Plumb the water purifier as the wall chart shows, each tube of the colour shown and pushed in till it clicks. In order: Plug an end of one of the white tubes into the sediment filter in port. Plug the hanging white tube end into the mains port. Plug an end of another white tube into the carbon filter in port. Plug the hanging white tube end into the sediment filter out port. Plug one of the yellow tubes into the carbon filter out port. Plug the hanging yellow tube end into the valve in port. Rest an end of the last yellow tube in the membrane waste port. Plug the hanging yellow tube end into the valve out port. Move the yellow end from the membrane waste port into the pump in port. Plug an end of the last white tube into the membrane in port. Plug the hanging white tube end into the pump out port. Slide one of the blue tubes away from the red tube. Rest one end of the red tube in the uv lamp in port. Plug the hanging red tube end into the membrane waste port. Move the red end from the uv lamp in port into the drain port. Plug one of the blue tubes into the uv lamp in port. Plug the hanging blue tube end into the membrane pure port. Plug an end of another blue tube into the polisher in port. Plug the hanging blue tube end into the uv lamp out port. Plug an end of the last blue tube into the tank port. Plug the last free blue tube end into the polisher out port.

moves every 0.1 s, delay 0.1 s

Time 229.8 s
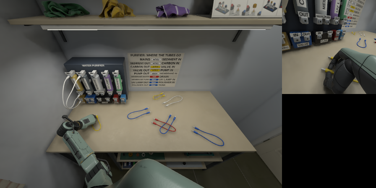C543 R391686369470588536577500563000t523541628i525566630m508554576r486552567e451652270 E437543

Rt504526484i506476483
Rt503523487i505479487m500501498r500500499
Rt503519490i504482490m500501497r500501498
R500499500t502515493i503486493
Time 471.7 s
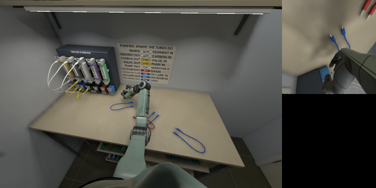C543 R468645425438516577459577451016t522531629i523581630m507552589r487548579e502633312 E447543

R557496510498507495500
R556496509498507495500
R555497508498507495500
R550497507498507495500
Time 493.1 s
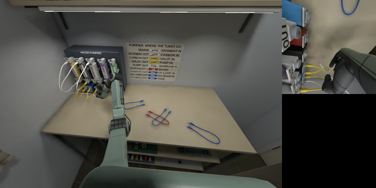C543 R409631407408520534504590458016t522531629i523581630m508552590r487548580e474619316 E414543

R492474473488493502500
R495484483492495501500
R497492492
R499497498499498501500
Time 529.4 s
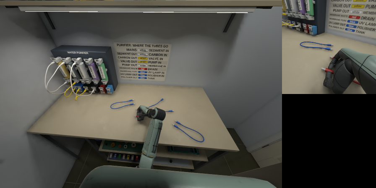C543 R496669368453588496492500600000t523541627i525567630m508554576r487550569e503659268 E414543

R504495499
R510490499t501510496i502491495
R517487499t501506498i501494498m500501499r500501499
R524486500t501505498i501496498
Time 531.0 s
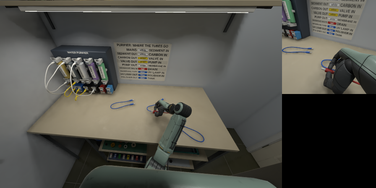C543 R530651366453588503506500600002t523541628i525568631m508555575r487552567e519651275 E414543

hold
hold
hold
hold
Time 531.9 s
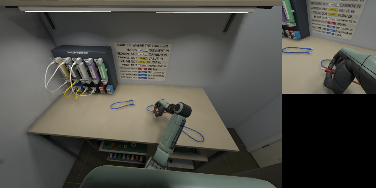C543 R530651366453588503506500600002t523541628i525568631m508555575r487552567e520651276 E414543

R499478500500501499500t502512494i502488493
R497470501500503499500t502513494i502487493
R493465503499509498500t503515493i503486492
R487462505499515497500t503517492i504483491
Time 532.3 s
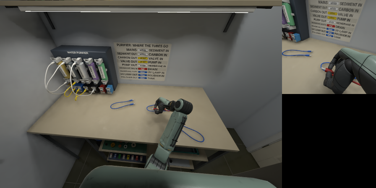C543 R529642367454589504509500600000t523542628i524568630m508554576r487551568e521649279 E414543

R481462507500522498500t503520490i504481489
R476463509501526501500t504523487i505479486r500501499
R468470513502527505500t504525485i505477483
R460478518503527509500t504527483i506475481
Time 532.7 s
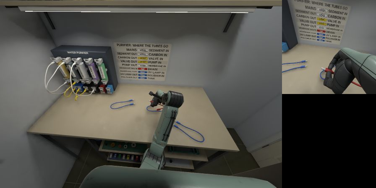C543 R522625370459589518539500592000t523542628i525567631m508554576r487552568e516646286 E414543

R454486521503526511500i506475482
R452490522503526513500
R453493522503525513500
R457494519503522512500
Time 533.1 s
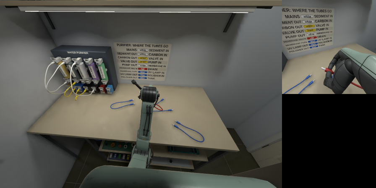C543 R502618380456581539573506568000t523542628i525567630m508554576r487552567e500646291 E414543

R468496514502516510500
R481497509502510507500
R492498504501505503500
R498499501
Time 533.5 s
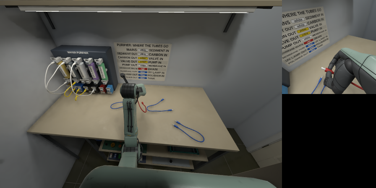C543 R488615388457572554587516547000t523542628i525567630m508554576r487552567e488645294 E414543

Rt504524486i505478485m500501499
Rt503520489i504481488m500501497r499501498
Rt503516492i503485491
Rt502513494i502488494
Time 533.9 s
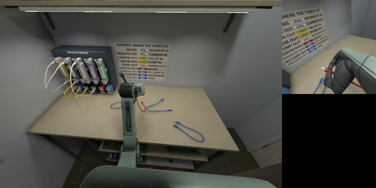C543 R487615388457572554587516547000t523542628i525567630m508554575r486553566e488645294 E414543

Ri502487493m500500501r500500501
R501500499
hold
hold
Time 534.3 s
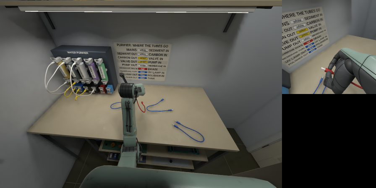C543 R488615388457573554587516547000t523542628i524567631m508555574r486553567e488645294 E414543

hold
hold
hold
hold
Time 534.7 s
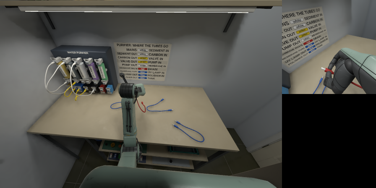C543 R488615388457573554587516547000t523542628i524567631m508555574r486553567e488645294 E414543

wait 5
R500499500
R500498500
hold
hold
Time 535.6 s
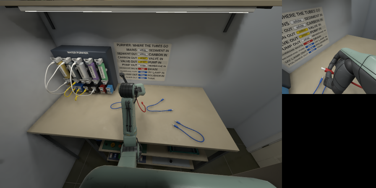C543 R488615388457572554587516547000t523542628i525567631m508555574r486553567e488645294 E414543

hold
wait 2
B502500500
B510500500
B521500499
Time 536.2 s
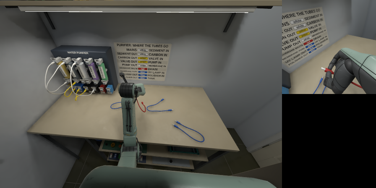C543 R488615388457572554587516547000t523542628i525567631m508555574r486553567e488644294 E414543

B531500499
B539500499
B546500498
B552500498
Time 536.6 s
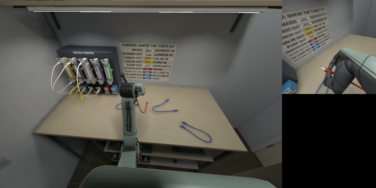C543 R488615388457572554587516547000t523542628i525567631m508555574r486553567e491644294 E414543

B556500498
B558500498
B557500498
B554500498
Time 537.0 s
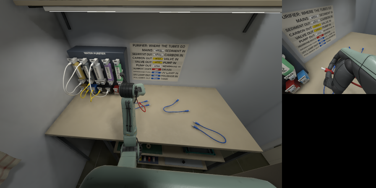C543 R488615388457573554587516547000t523542628i525567631m508555574r486553567e488644294 E414543

B549500498
B542500498
B534500499
B525500499
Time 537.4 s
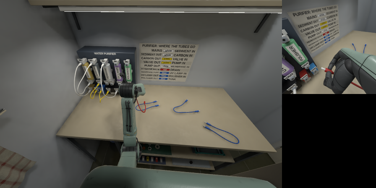C543 R488615388457573554587516547000t523542628i525567631m508555574r486553567e489644294 E414543

B515500499
hold
hold
hold
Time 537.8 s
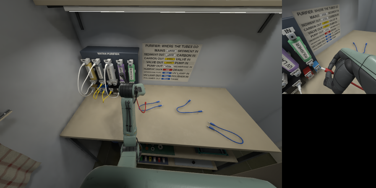C543 R488615388457573554587516547000t523542628i525567631m508555574r486553567e488644294 E414543

hold
hold
hold
hold
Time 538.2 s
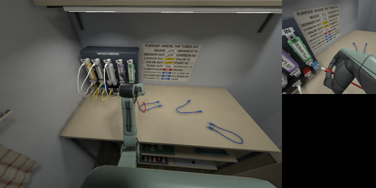C543 R488615388457573554587516547000t523542628i525567631m508555574r486553567e488644294 E414543

hold
hold
hold
hold
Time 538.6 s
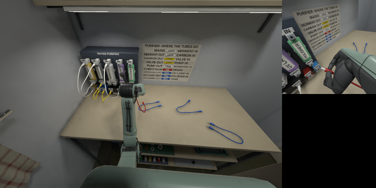C543 R488615388457573554587516547000t523542628i525567631m508555574r486553567e488644294 E414543

hold
hold
hold
hold
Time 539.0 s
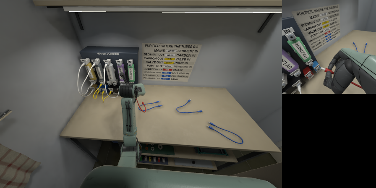C543 R488615388457573554587516547000t523542628i525567631m508555574r486553567e488644294 E414543

hold
hold
R498501505498501504500
R495503512496503509500
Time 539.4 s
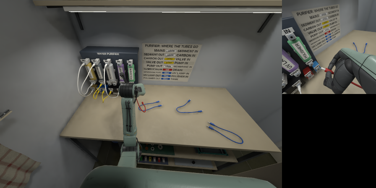C543 R488615388457572554587517547000t523542628i525567631m508555574r486553567e488644294 E414543

R491506521493505516500
R487509527490506522500t503514493i503486491m500499501r500499501
R485514528487507525500
R485520525485508525500t503517491i504483489m500500501
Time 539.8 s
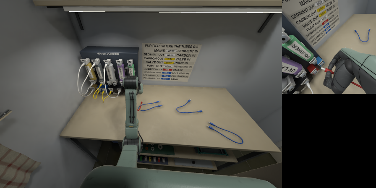C543 R482618398442565549581546536000t524542628i525567631m508554575r486552567e490639301 E414543

R485528519483509524500t503520490i504481487
R485534513482508522500t503522488i505479485
R486538509482507520500t504525486i506477483
R486538506483506516500t504527484i506474481
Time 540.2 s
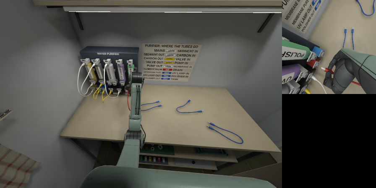C543 R475631405426553542562578511000t524542628i525567631m508554576r486552568e493633307 E414543

R487537505486504509500
R488536507490502503500
R489531510493500500500t504527483
R490525511496500499500
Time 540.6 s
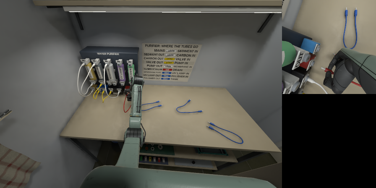C543 R469647408422551536552585492000t524542628i525567631m508554576r486552568e493631309 E414543

R493516510498500499500
R495509507
R498503503
Rt503523486i505477484m500500499r500500499
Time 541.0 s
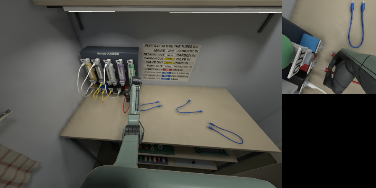C543 R466654412422553533553584489000t524542628i525567631m508554576r486552568e491628311 E414543

Rt503520489i505481487m500501497r500501498
R500500500t502516492i503484490r500501497
Rt502512494i503487492m500500499r500501499
Rm500500501
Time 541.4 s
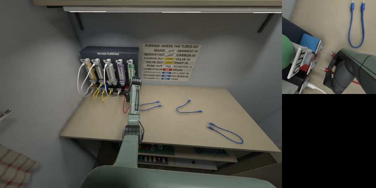C543 R466654412422553534553584490000t524542628i526567631m508555573r486552565e491628311 E414543

Rm500499502r500500501
hold
hold
hold
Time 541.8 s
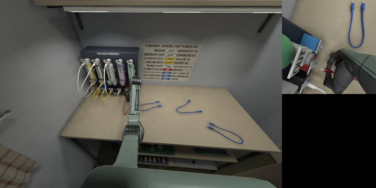C543 R466654412422553534553584490000t523542629i530566631m508554575r486552566e491628311 E414543

hold
R504499498
R508499497
R513500496499500500500t504513493i498487491r500499501
R514500495498500500500
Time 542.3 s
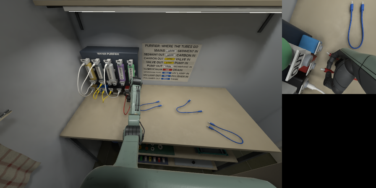C543 R468654411422553534553584489000t523542629i530566631m508554575r486552566e492628311 E414543

R505500498495501501500i500487492m500500501
R494500502491502502500i502488494
R488499506489502502500
R487499507490501502500
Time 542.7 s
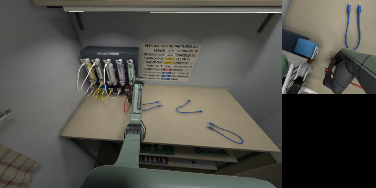C543 R470654411422554531551584482000t525541628i525567631m508554576r486551567e493625313 E414543

R491499506493501501500t502514493i503486491
R496499504i503487492
Rt501513494
R500500500500500500500
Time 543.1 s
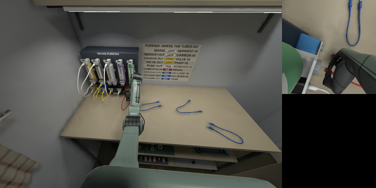C543 R466654413421556526549582472000t525542628i527567631m508554576r486551567e492616319 E414543

R500500500
hold
hold
hold
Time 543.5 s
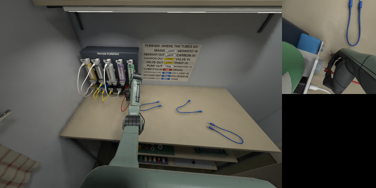C543 R466654413421556526549582472000t525542628i528567631m508554576r486551567e492616319 E414543

hold
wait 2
R501500501503499500500
R501500502507497500500
R502501503511496500500
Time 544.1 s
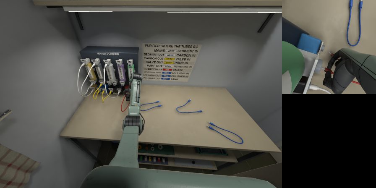C543 R466654414421555527550583474000t525542628i528567631m508554576r486551567e492617319 E414543

R502501505513495501500
R502500506509497501500t503514493i500485490
R501500506504499500500
R500500506502499500500t503513494i500487491
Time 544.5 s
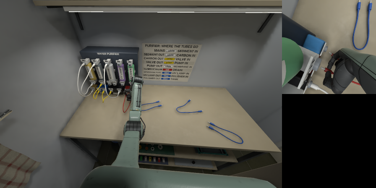C543 R466654416419551530550586490000t525542628i527567631m508554576r486551567e493623315 E414543

R500500505i501487492
hold
R501499501500501500500t503514493
R500500500t502513494
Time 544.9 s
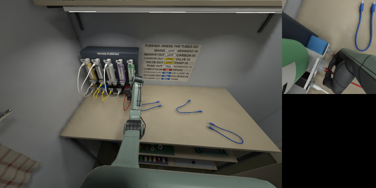C543 R467654418419550530550586493000t525542628i526567631m508554576r486551567e493622316 E414543

Rt502514493i501486491
Rt502514494i501486492
Ri500486491
Rt502517492i497482487
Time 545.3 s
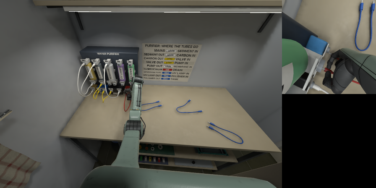C543 R466654417419550530550586492000t526542628i532567632m508554576r486551567e493622315 E414543

Rt503518490i499481486
Rt504515492i503486491m500500499
R500501500t503513494i502488493
hold
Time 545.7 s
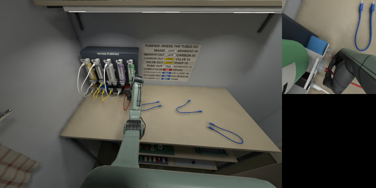C543 R466654418419550531550586492000t525542628i525567631m508554576r486551567e493622316 E414543

Rt503515493i503487492
Rt503519490i504483489m500500501
Rt504522488i505481487
R500500501501499500500t504520489i504481487
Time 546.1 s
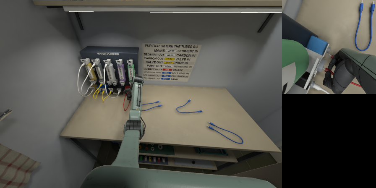C543 R467654418419550531550586492000t525542629i525567631m508554575r486551567e493622316 E414543

R500499502503498499500t504522488i505480487
R502499503503498499500t504525485i505478484
R503499503t504527483i506476482
R503501503i506475482
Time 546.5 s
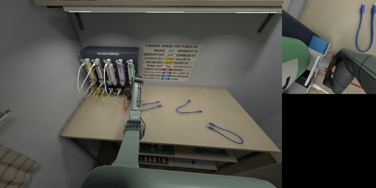C543 R467653418419550530551586496000t524542628i525567631m508554576r486551567e493622315 E414543

R501503504
R500502504
R501500505
hold
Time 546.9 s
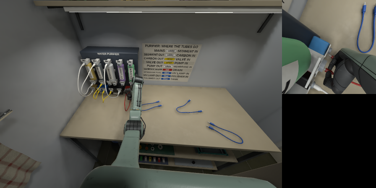C543 R467654419419550530551586497000t524542628i525567631m508554576r486551567e493622316 E414543

R501499504
hold
R500500501
hold
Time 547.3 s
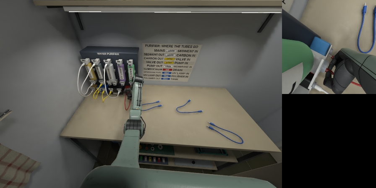C543 R467654420419550530551586497000t524542629i525567631m508554576r486551567e493621316 E414543

hold
hold
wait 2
R500500501501503498500
R500500500502505497500
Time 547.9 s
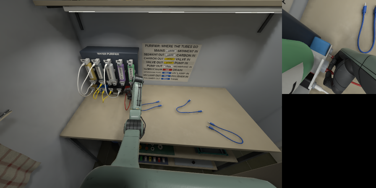C543 R467654420419550530551586497000t524542629i525567631m508554576r486551567e493621316 E414543

R500500500503505497500
R500500500503505496500
R501499500503506494500
R500499500503506493500
